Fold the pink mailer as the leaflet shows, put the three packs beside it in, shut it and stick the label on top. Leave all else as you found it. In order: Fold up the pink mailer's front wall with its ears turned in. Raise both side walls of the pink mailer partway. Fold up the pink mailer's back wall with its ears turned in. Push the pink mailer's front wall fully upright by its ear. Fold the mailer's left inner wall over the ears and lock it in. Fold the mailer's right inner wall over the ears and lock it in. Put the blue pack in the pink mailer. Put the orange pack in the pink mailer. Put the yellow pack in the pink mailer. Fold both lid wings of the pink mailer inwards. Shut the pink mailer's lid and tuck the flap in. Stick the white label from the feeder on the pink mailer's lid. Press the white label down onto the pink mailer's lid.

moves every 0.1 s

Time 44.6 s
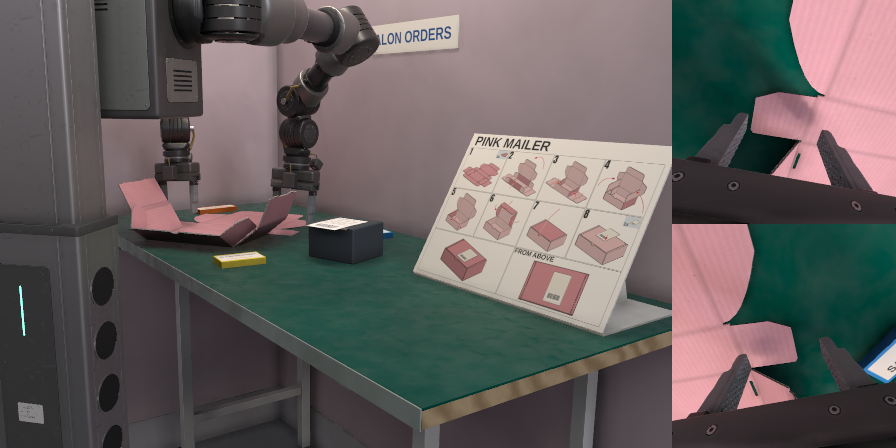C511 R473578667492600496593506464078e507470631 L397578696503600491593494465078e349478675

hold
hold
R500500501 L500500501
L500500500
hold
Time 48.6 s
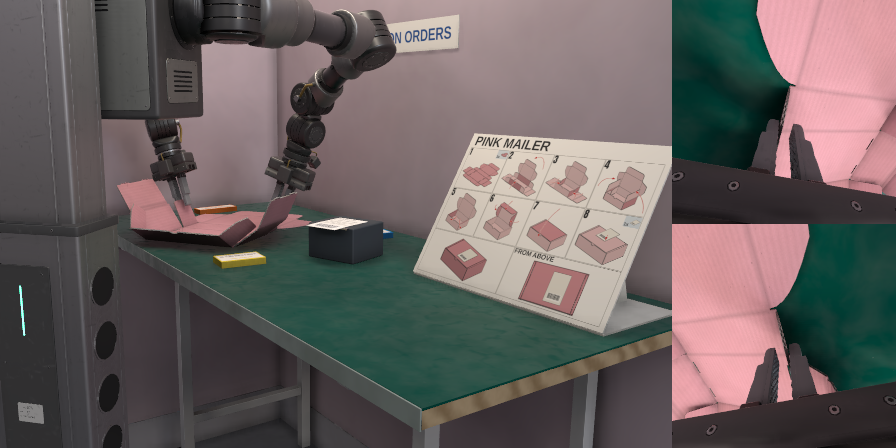C511 R463574671466594506588534466014e516473625 L401573695529594481588467466014e335479677

L499501500
R500500500500500500486 L500500499500500500486
hold
hold
hold
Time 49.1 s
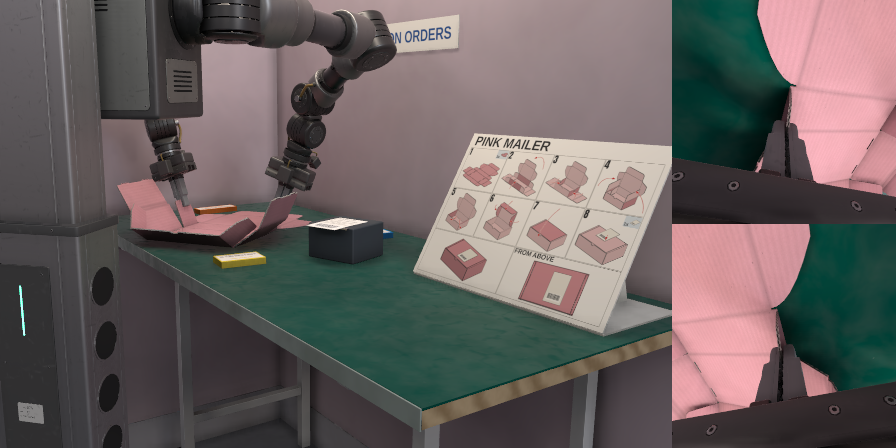C511 R463573671465594506587535466002e516473624 L401574695529594481588466466002e334479677

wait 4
L499499500
hold
hold
hold
R494500502494500482500e462484530 L506499496507500517500
R487498503491501467500 L512497492515499530500
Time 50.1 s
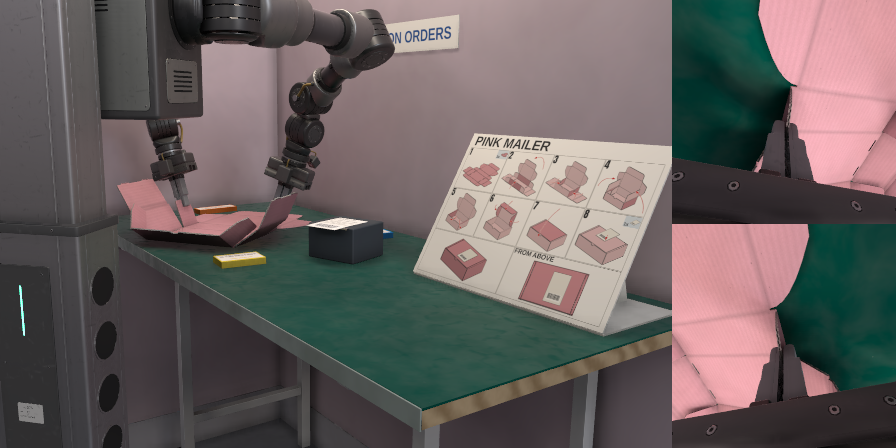C511 R462573672473596503590526465002e511471629 L402573694521597485590475465002e340477677

R486497498502502464500 L509495489524498524500
R489496491517503471500 L503495486531497510500
R491497485527503477500 L497496483535498500500
R493499480532502481500 L493498480536498493500
R493503478527501488500 L491502479527499491500
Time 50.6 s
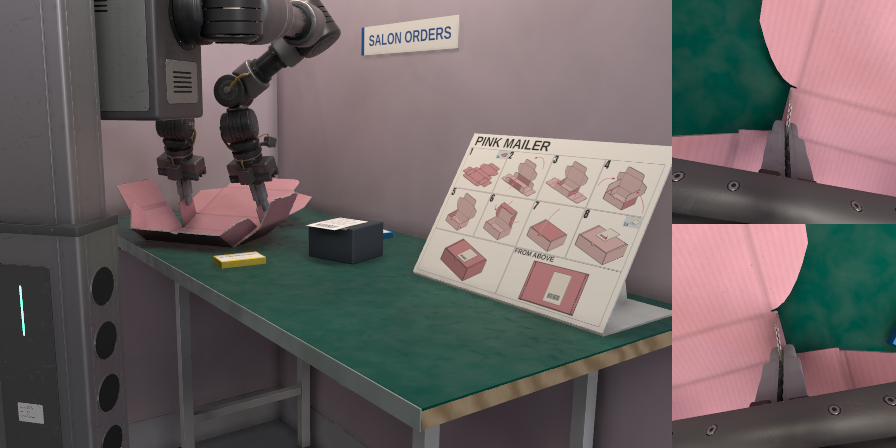C511 R455570667524591534591492459002e484466643 L404570686504591542595510470002e353473675

R492509478513501496500e466516509 L491508478512498494500
R492515478501503502500 L491514479499497498500
R492520476495503505500 L491520477493497500500
R493523479493503507500 L491523481491497500500e493512501
R495523483491503508500 L493523485489498500500
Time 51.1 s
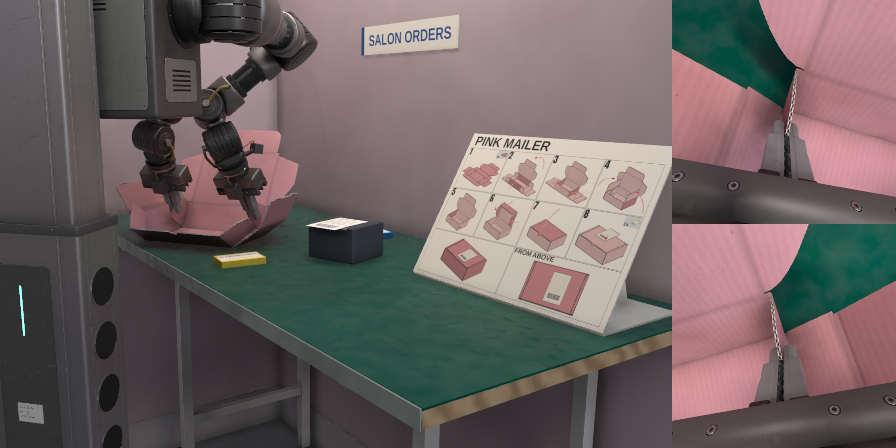C511 R451574656525586544590496456003e474473645 L400574675510586550596504473003e355478674

R500522491491502508500 L499522494488499501500
R507522500491502508500e542516486 L507522503488499501500
R516519512493502506500e546516483 L516519514491500500500
R525514521e539509484 L524513522
R527510525497503502500e528502488 L526508525
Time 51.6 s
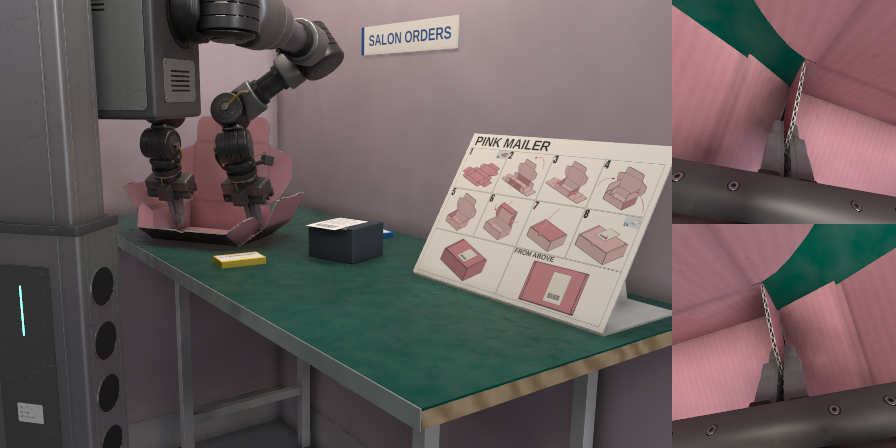C511 R454580657518592535589500455003e490478639 L404580677509592538596501474003e352482674

R525508524e522500490 L523506524497501500500
R518507518499502501510e515500493 L516505518
R511506510e508501496 L508504509
R505506505e504501499 L503504503
hold
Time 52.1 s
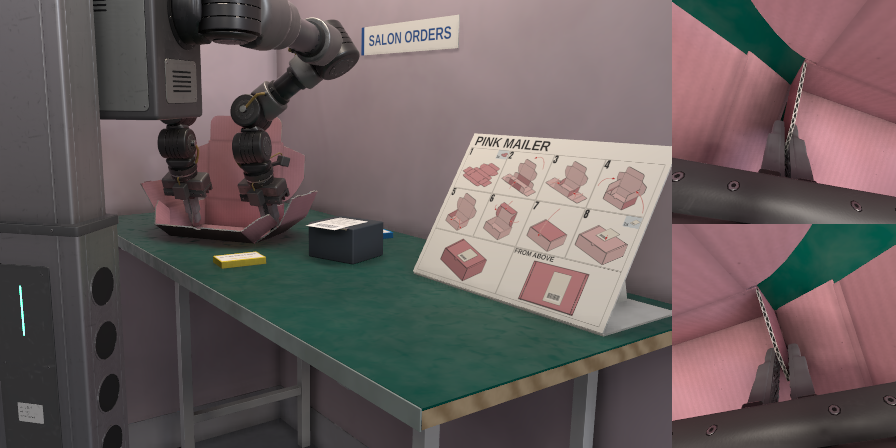C511 R461582664518592534589500453013e497478637 L410581684510593537596501473002e355481673

hold
hold
R499495499499501500500
R498485496499502501500
R497477494498511504505
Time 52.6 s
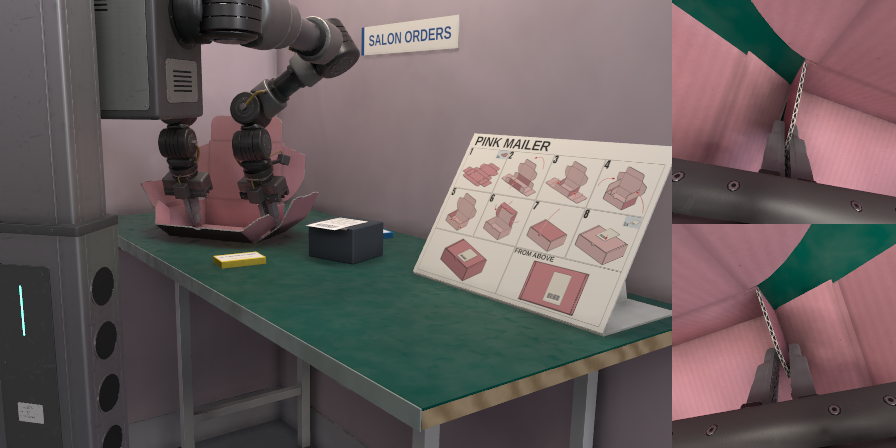C511 R461579663517593533588501452013e497475637 L410581684510593536596501473002e355481673

R498476493496524509500
R499476493495534512527
R500476493494537513500e514484494
R501477491494537513531e517484492
R502480487494537513500e521487488 Le499502500
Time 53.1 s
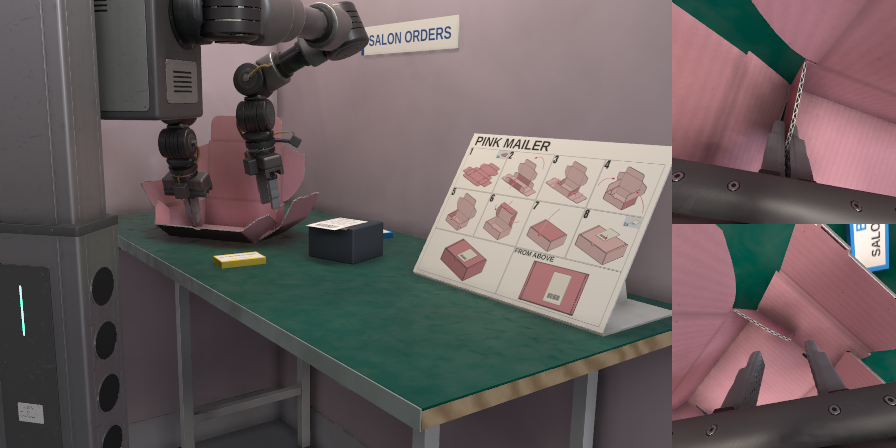C511 R460565659511598516545509411054e503467634 L410581684510593537596501473002e355481673

R502486483495537513532
R501494479494537514500
R500501476494534513532
R500506475495530511500
R500506481497521507500
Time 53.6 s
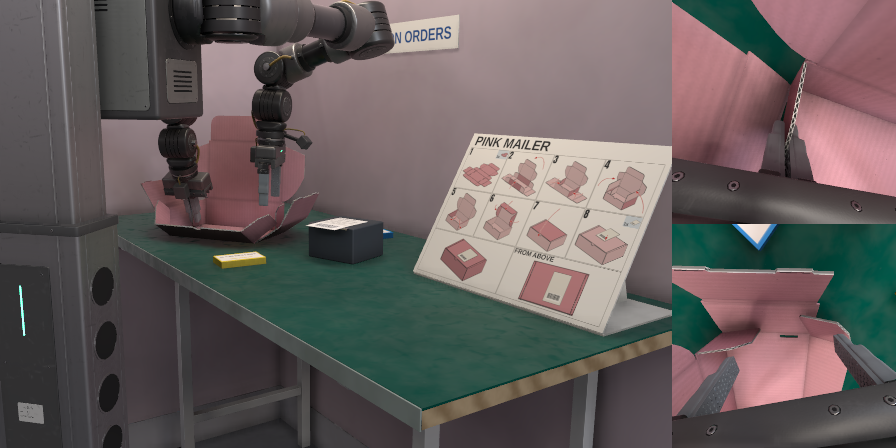C511 R461562647494600504480503402108e517469624 L410581684510593537596501473002e355481673

R500503491498510504500
R499501499499502501500
hold
hold
R500510495504497499500
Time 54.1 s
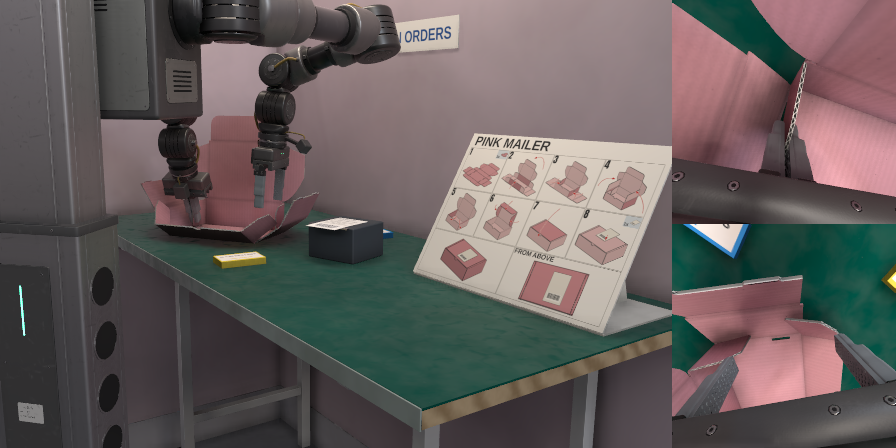C511 R460563644491600503472501404108e519470622 L410581684510593537596501473002e355481673

R499518491507495498500
R500515494505496499500e500511498
R501508502e499502500
R502502511498501500500
R503499519495502501500
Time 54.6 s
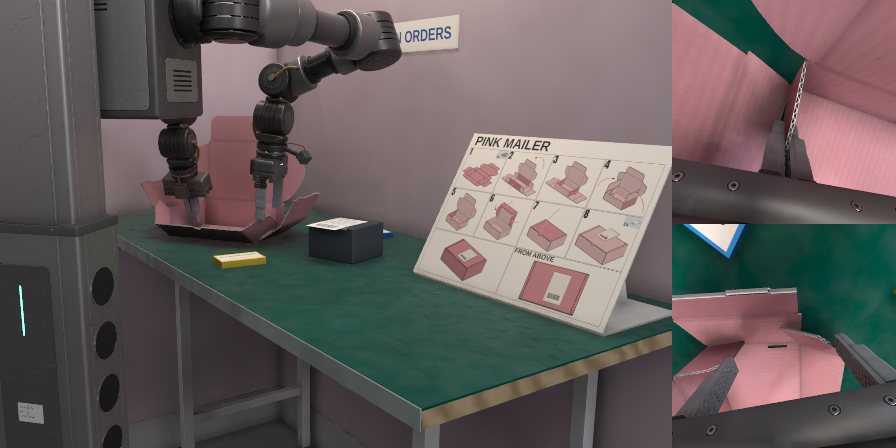C511 R461568643492599508476506403109e519473622 L410581684510593537596501473002e355481673

R504499524494502502500
R504501525495503502497
R503504520496505501500
R501505515496505501494 L501504501499500500511
R499505509498504501500
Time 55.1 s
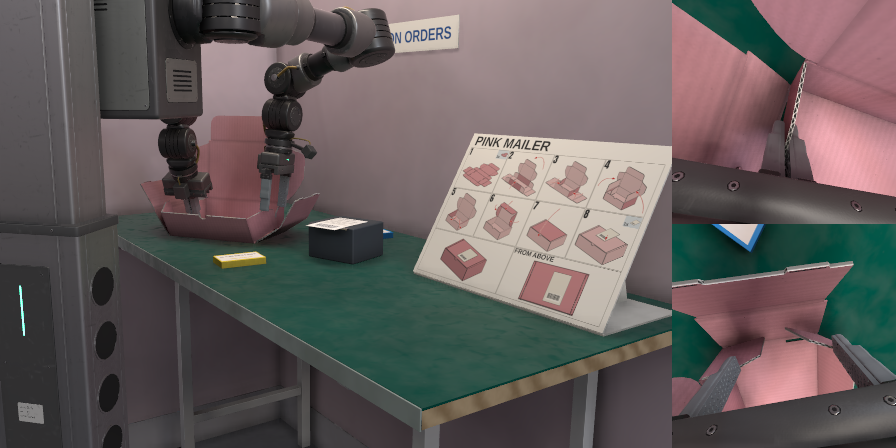C511 R462567652489599495471492405102e516472625 L410581684510593537596501473002e355481673

hold
hold
L501499500
L499488498
L497475495
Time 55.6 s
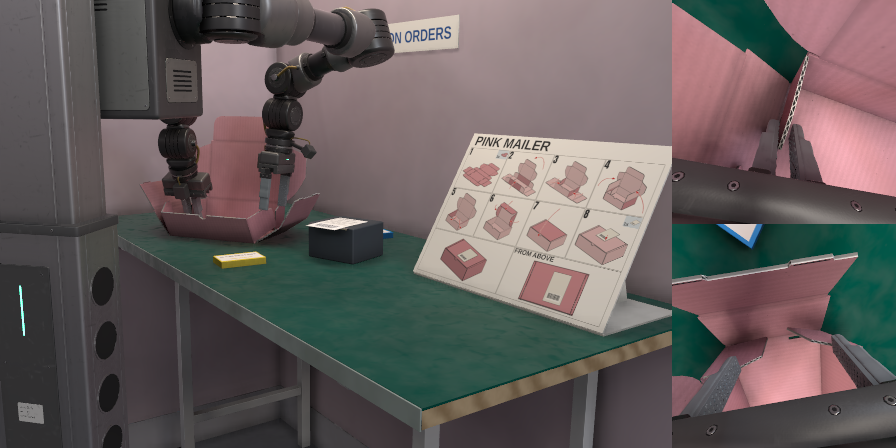C511 R462567653489599497470494405102e516472625 L410580683510593536596500473013e355480673

L493461494497503499500
L490451495495506499500
L486446498494508499500
L482449500494508498500e464459506
L471461509495506499500e453468504
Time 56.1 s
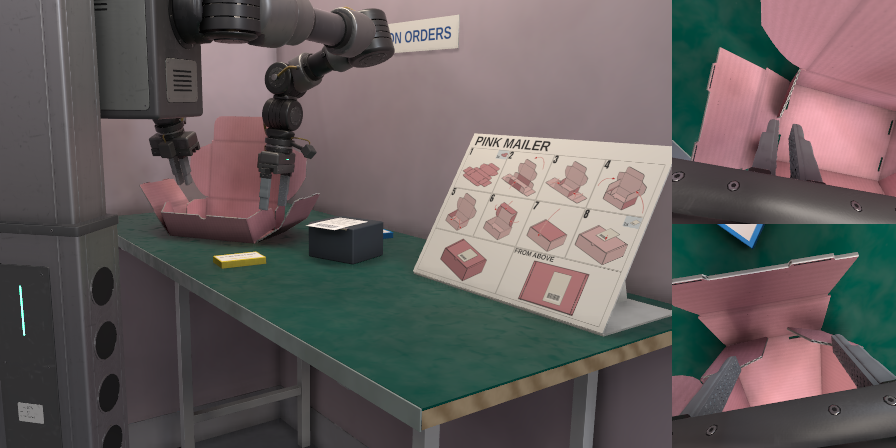C511 R462567653488599497470494405102e516472625 L404554681516595528593496463013e341461677

L459477519496504499500e447480501
L452490525
L450497528
L453508528
L462518525
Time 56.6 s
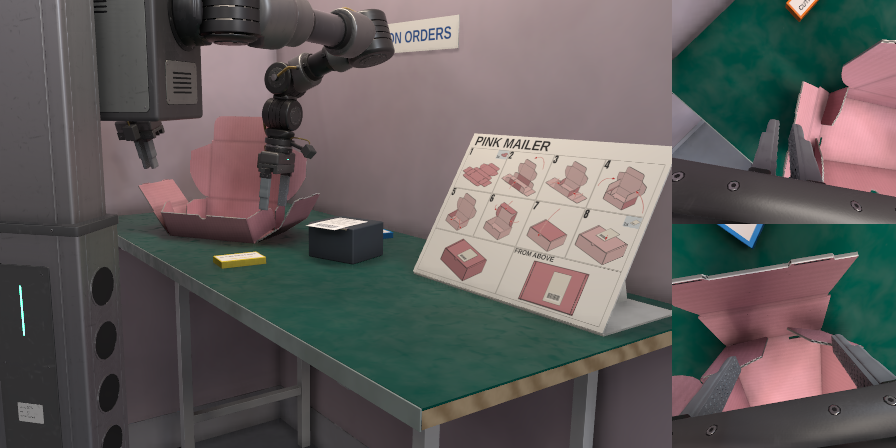C511 R462567653489599497469494405102e516472625 L379548693517595524591493460013e311457676

L484535517
L503546509
L509532503
R501506500
hold
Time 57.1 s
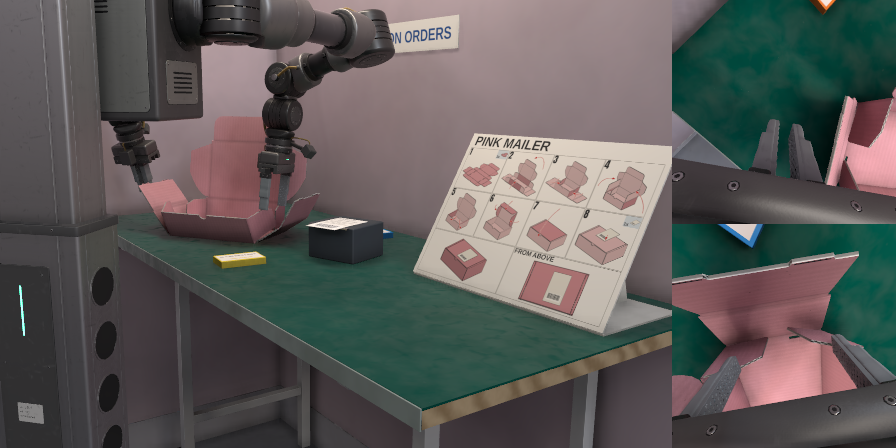C511 R462567653488599497470494405102e516472625 L376563698517596524591493460013e310468677

hold
hold
L501501501
L502501501
L502502502
